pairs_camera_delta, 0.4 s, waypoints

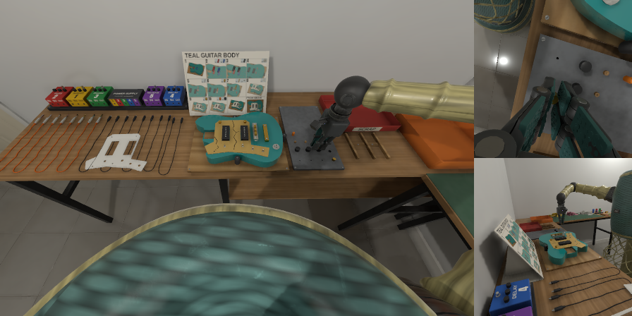R 324 -53 668, -1 58 82, -1 -82 58, 8. Base. Head 7 55. Camera 635, 0 -57 -82

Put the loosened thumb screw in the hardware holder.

position x=+32 y=+31 z=+44 rotation rx=-0.1 ry=+7.4 rz=+9.5 grip=-8 | base forward=+0 left=+0 turn_left=+0.0 | head pan=+0.0 tilt=-0.1
